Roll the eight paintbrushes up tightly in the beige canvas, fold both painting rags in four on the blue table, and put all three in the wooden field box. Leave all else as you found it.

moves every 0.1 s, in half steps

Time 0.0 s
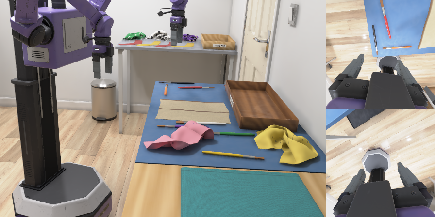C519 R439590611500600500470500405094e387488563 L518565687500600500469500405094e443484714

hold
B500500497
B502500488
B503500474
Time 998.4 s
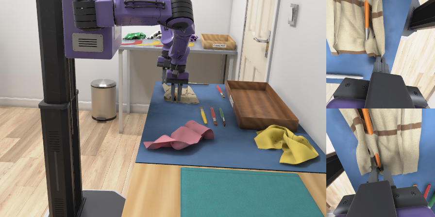C519 R517618621498600500600502503018e513518550 L505615676490599486401491504003e483485708

R500500500500500500512
R500498500
R500496500500500500507
R498488501
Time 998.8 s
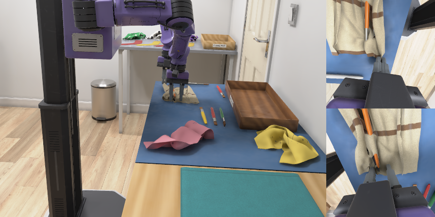C519 R517617621498600500600502503034e513518550 L505615676491599486401491504003e483485708

R496482501
R494478500
R494478500
hold
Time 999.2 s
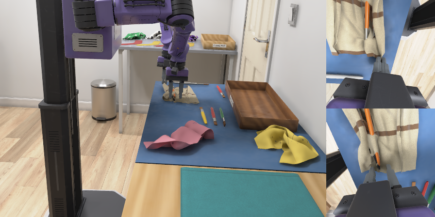C519 R517614621499600500600501502034e513515549 L505615676491599486401491504003e483485708

R497492500500500500503
hold
R500498500
hold
hold
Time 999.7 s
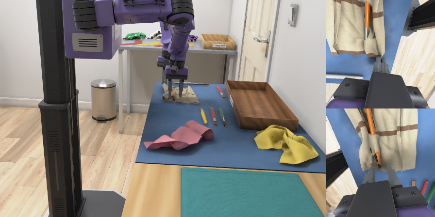C519 R516613621499600500600501502037e513515549 L505615676491599486400491504003e483485708

hold
hold
R499500508500500500496
R500500516500502500492
R501500526500502500495e497512521
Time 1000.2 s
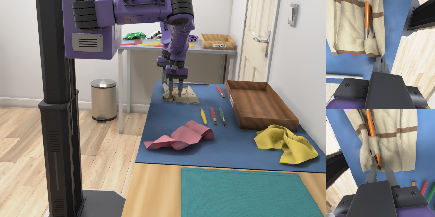C519 R517613623499600500600501502028e512515550 L505615676491599486400491504003e483485708

R499500530500502500495e497516524
R499500530
R500500527500502500500
hold
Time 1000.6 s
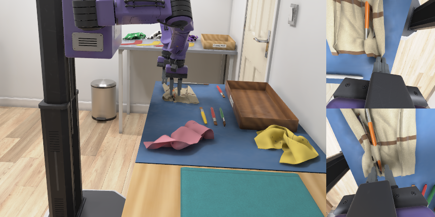C519 R516613628498600500600502501024e512517554 L505615676491599486401491504003e483484708

hold
hold
hold
R500506500500498500497
R500510500
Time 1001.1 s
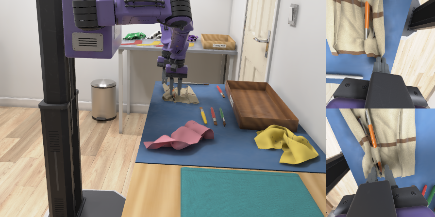C519 R516613628498600500600502501023e511517555 L505615676491599486401491504003e483484708

R500516503500498500500
R500516503500498500500
R500512500
hold
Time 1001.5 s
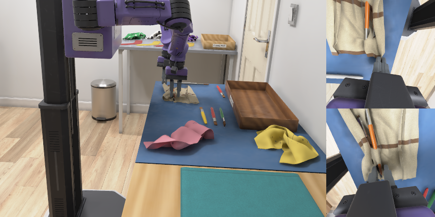C519 R516616629498600500600502502021e511519556 L505615676491599486400491504003e483484708

hold
R500500500500500500493
hold
R500500500500500500496
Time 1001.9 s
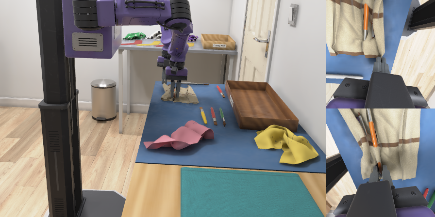C519 R516616628498600500600502502014e511519556 L505615676491599486400491504003e483484708

hold
R500500500500500500497
hold
R500500500500500500497
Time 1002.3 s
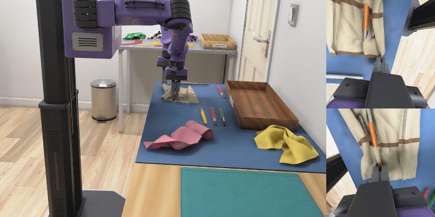C519 R516616629498600500600502502007e511519556 L505615676491599486400491504003e483484708

hold
hold
hold
hold
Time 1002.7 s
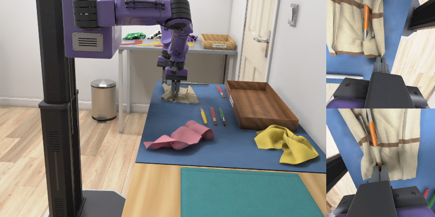C519 R516616629498600500600502502007e511519556 L505615676491599486401491504003e483484708

hold
R500498494
R501498492
R500498484
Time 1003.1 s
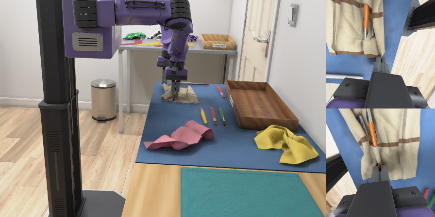C519 R516616628498600500600502502007e511519555 L505615676491599486400491504003e483484708

R500500479
R500500473
R499500472
R499498469e505494472
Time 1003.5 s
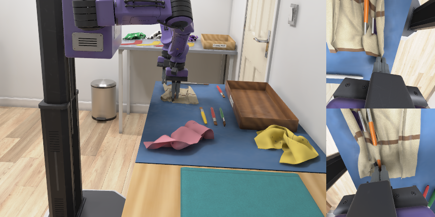C519 R517616624498600500600502502007e512517552 L505615676491599486400491504003e483484708

R499498469e505496469
R501498467
R501498470
R499500469
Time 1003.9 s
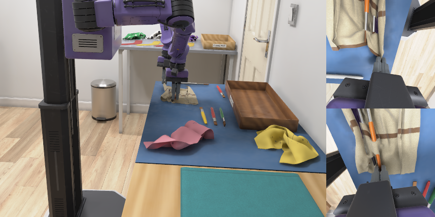C519 R517616620498600500600502502007e513516547 L505615676491599486400491504003e482485708

R499500469
R502500469
R501500470
R500500476
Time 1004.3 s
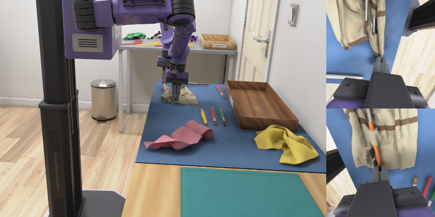C519 R517616614498600500600502502007e513515543 L505615676491599486400491504003e482485708

R498500483
hold
hold
hold
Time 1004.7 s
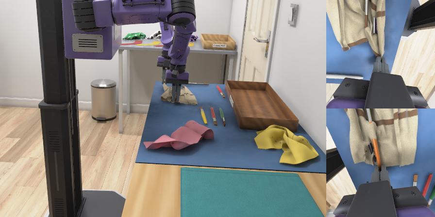C519 R517616612498600500600502502007e513514542 L505615676491599486400491504003e482485708

hold
hold
hold
hold
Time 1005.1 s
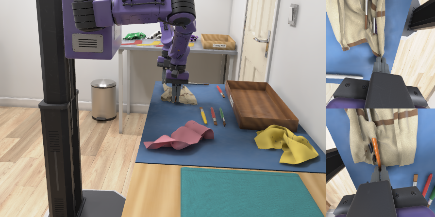C519 R517616612498600500600502502007e513514542 L505615676491599486400491504003e482485708

hold
hold
hold
hold
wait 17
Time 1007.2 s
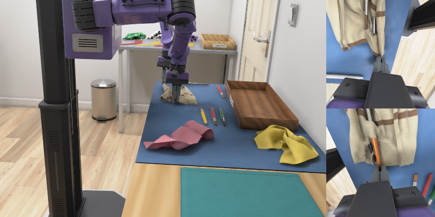C519 R517616612498600500600502502007e513514542 L505615676491599486400491504003e482485708

hold
hold
hold
hold
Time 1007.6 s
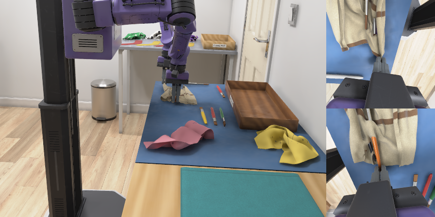C519 R517616612498600500600502502007e513514542 L505615676491599486400491504003e482485708

hold
hold
hold
hold
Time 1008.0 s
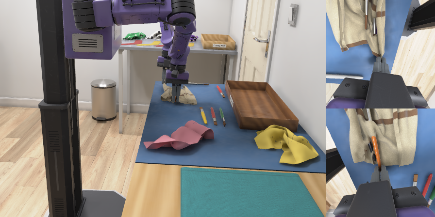C519 R517616612498600500600502502007e513514542 L505615676491599486400491504003e482485708

hold
hold
hold
R500500497
R500500494
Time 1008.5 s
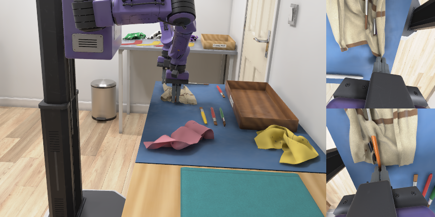C519 R517616612498600500600502502007e513514542 L505615676491599486400491504003e482485708

R501500486
R500500482
R500500473e500496476
R501500470e501498470
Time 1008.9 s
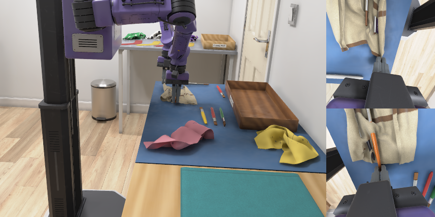C519 R517616609498600500600502502007e513513540 L505615676491599486400491504003e482485708

R501500465
R500500466
R500500463
R500500463
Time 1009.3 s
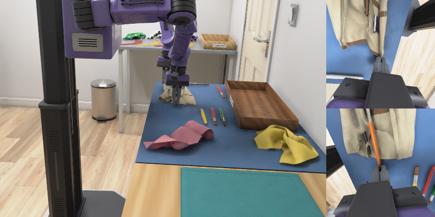C519 R517616604498600501600502502007e514513535 L505615676491599486400491504003e483485708

R503500463
R500500463
R501500465e497498469
R500500466
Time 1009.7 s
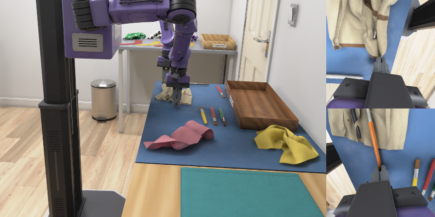C519 R517616598498600500600502502007e513511530 L505615676491599486401491504003e483485708

R501500465
R500498466
R500498466
R500500466
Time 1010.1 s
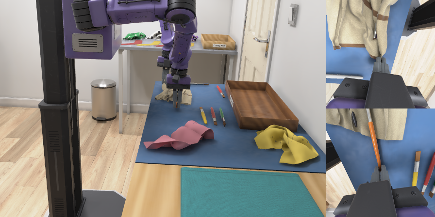C519 R517615593498600500600502502007e512510524 L505615676491599486401491504003e482485708

R501502465
R501500465
R500500466e492502467
R500500466e491498465
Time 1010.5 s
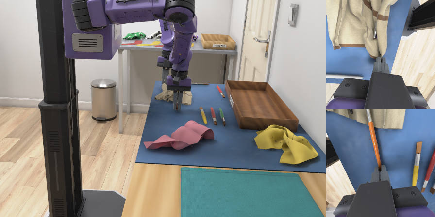C519 R517616587498600500600502502007e511509520 L505615676491599486401491504003e483485708

R499500469e492500473
R500500473e493496480
R500500482e494498481
R501500489
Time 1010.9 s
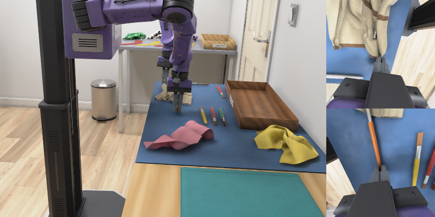C519 R517616582498600500600502502007e510509515 L505615676491599486401491504003e483485708

hold
hold
hold
hold
R500496494502500499500
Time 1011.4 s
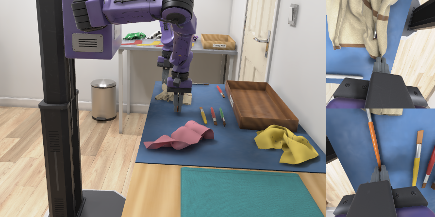C519 R518616581498600500600502502007e510509515 L505615676491599486400491504003e483485708

R504492489
R509486479506500498500
R515484471509500498500
R520482462513500497500
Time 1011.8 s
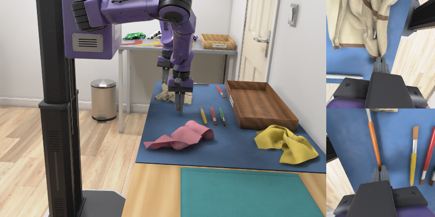C519 R519613577500600504600500502007e508508510 L505615676491599486401491504003e483485708

R524486458513500497500
R531490457
R535496459503502500500
R541500462500504500500e486508475
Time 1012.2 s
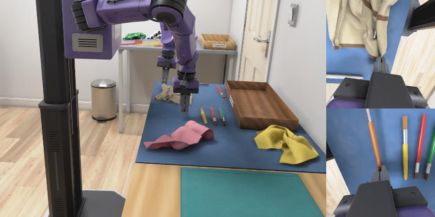C519 R525612570500600508600499502007e503508501 L504615676491599486400491504003e483485708

R542502463498506501500e489510478
R544502465498506501500
R545504463498506501500
R541506462497506500500
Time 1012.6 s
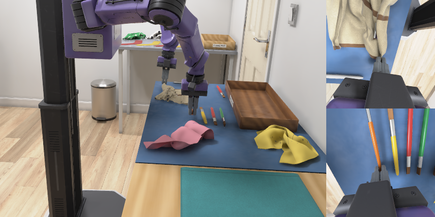C519 R532612564500600508600500498007e502509498 L504615676491599486400491504003e483485708

R535510461497506500500
R524520466496506498500
R512532474494504500500
R501532483494502500500
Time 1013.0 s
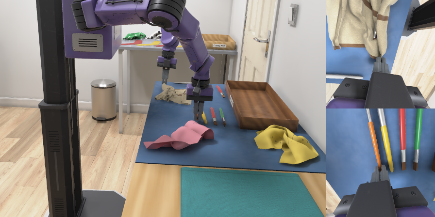C519 R536616559500600505600500495007e502511497 L504615676491599486400491504003e483485708

R499526490496500501503
hold
R500506497500500500513
hold
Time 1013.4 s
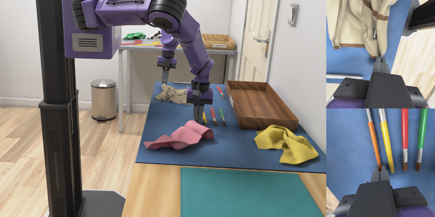C519 R536618558500600504600500495007e502512498 L504615676491599486400491504003e483485708

hold
hold
hold
R500492503
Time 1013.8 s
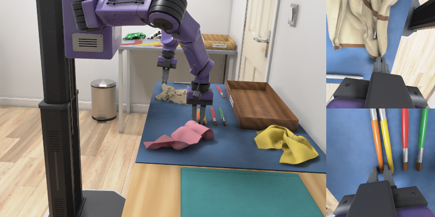C519 R536619557500600504600500495020e502512498 L505615676490599486401491504003e483485708

R498486504499500498503e497496497
R495474510498500501500e497492497
R490468519
R485464537
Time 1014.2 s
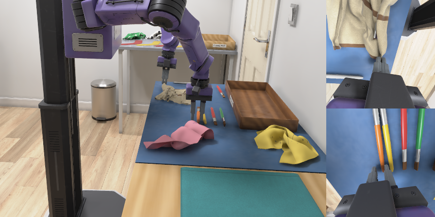C519 R535615559500600504600500495023e502511498 L504615676490599486401491504003e483485708

R479464552498498501504
R476470566
R474474570
R474482573498500501500e523488551
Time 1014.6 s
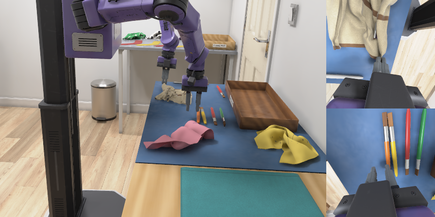C519 R531610570499600503600501496027e505507504 L505615676491599486400491504003e483485708

R474486573498500501503e523494554
R472490575e523496557
R472492575e521498558
R472494577
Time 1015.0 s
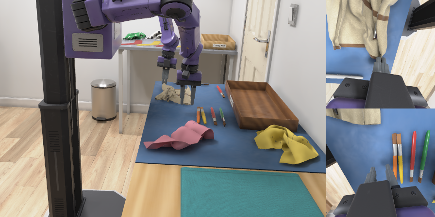C519 R526608583499600502600501496030e509506513 L505615676491599486400491504003e483485708

R473496576500500503503
R473498576
R473500576e514504565
R473500576500500500500e512510566
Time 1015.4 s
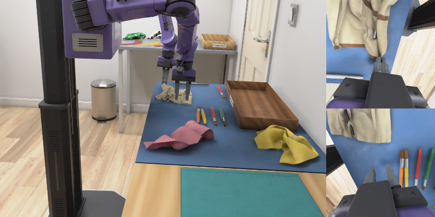C519 R522607594498600501600502496033e511505525 L505615676491599486400491504003e483485708

R475502575500500500503
R476504576
R476506576500500500500
R478508578
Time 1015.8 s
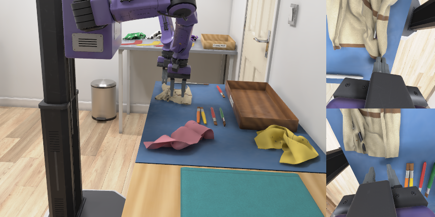C519 R517608609498600501600502496036e513507537 L505615676491599486400491504003e483485708

R478510575498500501504e500520567
R481512567e499526557
R486512554
R493512538
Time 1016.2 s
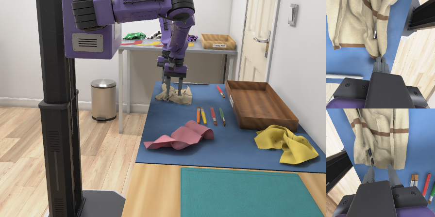C519 R514610620497600500600503496040e513511547 L504615676491599486400491504003e483485708

R497510527
hold
hold
hold
hold
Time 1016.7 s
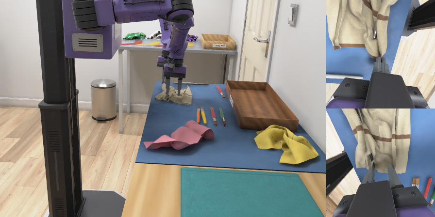C519 R514611622497600500600503496040e512512551 L505615676491599486401491504003e483485708

R494502500500500500495
R487506501
R480510501500500500493
R476512503500500500493
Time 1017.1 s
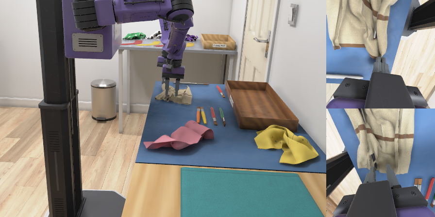C519 R512612622497600500600503496028e512512551 L505615676491599486401491504003e483485708

R477512501
R480510501500500500494
R487506501
hold
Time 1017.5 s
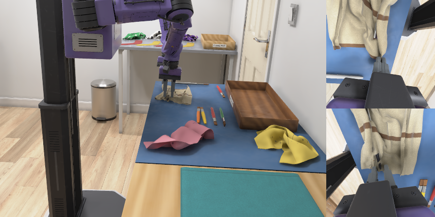C519 R509614623497600500600503496022e512512553 L505615676491599486400491504003e483485708

R497500500
hold
hold
R500502500500500500493
R502504499
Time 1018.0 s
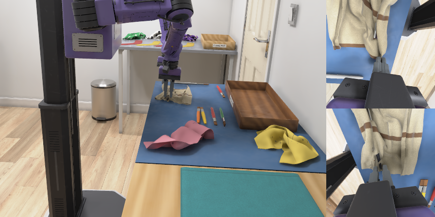C519 R509614623497600500600503496015e512512553 L505615676491599486400491504003e483485708

R502508499500502500500
R502510499
R500514500500504500500
R502516499500504497500
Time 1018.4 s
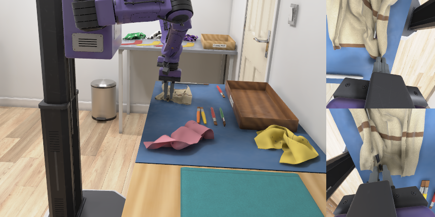C519 R509616622497600500600503494015e512513553 L505615676491599486400491504003e483485708

R500516497500504497497
R500514497500504497500
R499508498500502500496
R497504500500502500500
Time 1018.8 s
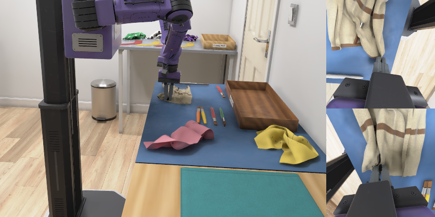C519 R509618622498600500600502492010e512514554 L504615676491599486400491504003e483485708

hold
hold
R500504500500498500496
R500504500500496500504
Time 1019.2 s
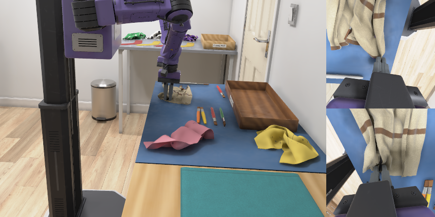C519 R508618622498600500599502490011e511513554 L504615676491599486400491504003e483485708

hold
hold
hold
hold
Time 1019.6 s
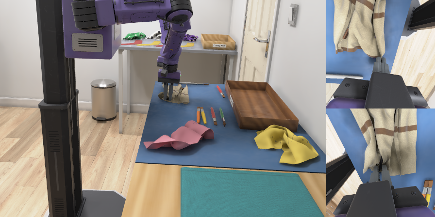C519 R508618622498600501600502491011e512513554 L504615676491599486400491504003e483485708

hold
hold
hold
hold
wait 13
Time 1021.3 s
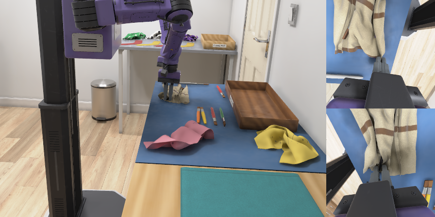C519 R508618622498600501600502491011e512513554 L504615676491599486400491504003e483485708

hold
hold
hold
hold
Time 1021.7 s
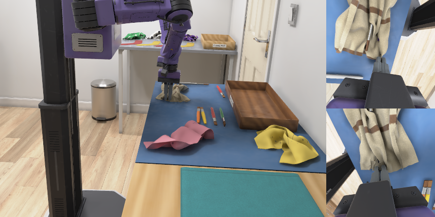C519 R508617622498600501600502492007e512513554 L504615676491599486400491504003e483485708

R500508500499500498504
hold
hold
hold
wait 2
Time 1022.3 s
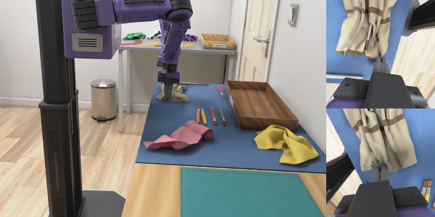C519 R508617622499600501600501492007e511513554 L504615676491599486400491504003e483485708

hold
hold
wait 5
R500504497e502508496
R500502494
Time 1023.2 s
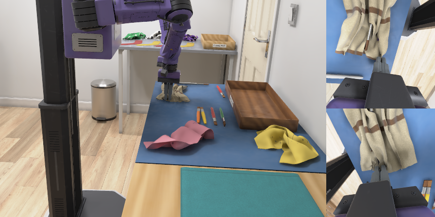C519 R508617622499600501600501492007e511513554 L504615676491599486400491504003e483485708

R501498489
R500498482498500501500
R500498479498500501504
R497502476498500501504
